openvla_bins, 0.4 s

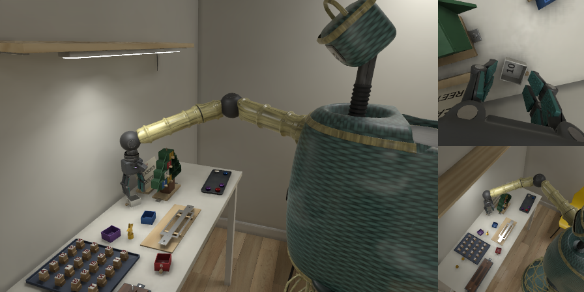R -385 195 1323, -4 94 34, -75 20 -63, 60. Base. Camera 722, 3 -94 -34

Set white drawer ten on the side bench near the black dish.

124 145 131 128 128 128 136 128 128 128
